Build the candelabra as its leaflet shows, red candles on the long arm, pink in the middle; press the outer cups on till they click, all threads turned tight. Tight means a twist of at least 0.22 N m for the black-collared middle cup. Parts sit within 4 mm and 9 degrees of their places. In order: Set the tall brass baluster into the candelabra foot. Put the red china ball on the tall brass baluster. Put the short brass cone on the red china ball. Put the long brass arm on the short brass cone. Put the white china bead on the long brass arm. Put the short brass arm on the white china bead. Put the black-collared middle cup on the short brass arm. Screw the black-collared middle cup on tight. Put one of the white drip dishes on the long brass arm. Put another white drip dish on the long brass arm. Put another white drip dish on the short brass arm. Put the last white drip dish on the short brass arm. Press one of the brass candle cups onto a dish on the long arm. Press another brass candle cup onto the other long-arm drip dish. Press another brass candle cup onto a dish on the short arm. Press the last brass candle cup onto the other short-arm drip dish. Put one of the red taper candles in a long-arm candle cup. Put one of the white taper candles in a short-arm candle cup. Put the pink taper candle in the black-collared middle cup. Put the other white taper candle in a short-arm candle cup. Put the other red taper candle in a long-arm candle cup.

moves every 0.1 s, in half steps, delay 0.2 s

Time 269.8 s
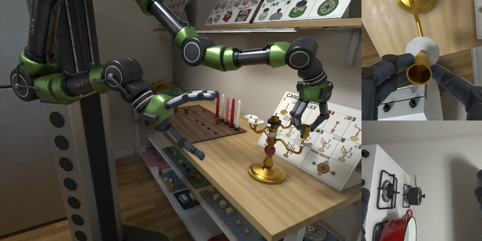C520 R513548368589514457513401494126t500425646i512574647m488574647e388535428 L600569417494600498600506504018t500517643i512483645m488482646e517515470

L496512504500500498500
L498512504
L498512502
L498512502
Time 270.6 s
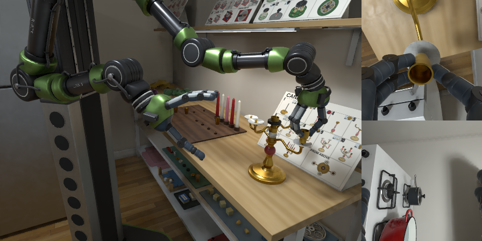C520 R513548368589514457513401494126t500425646i512574647m488574647e388535428 L600574417495600498600505504018t500518644i512484645m488483645e517516470

L498510502
L498512504
L498514504
L498518502
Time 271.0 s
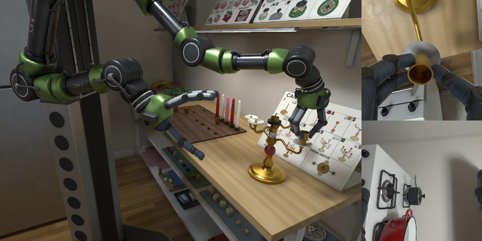C520 R512548368589514457512401494126t500425646i512574647m488574647e388535428 L600575417495600498600505504018t500518644i512484645m488483645e517515470

L498520502
L496520502t500480492i500516494m500517494
L500498502500500500500t500478490m500515495
L498498502
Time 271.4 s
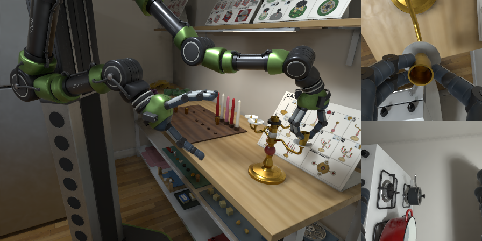C520 R513548368589514457512401494126t500425646i512574647m488574647e388535427 L601576417495600498600505504017t500518644i512484645m488484644e517515470

hold
hold
Lt500480491i500518493m500517494
hold
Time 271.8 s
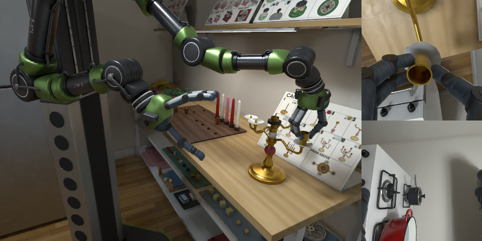C520 R513548368589514457513401494126t500425646i512574647m488574647e388535427 L601576417495600498600505504018t500517644i512483645m488482645e517515470

L496500504
L496498504500500502500
L496496504
hold
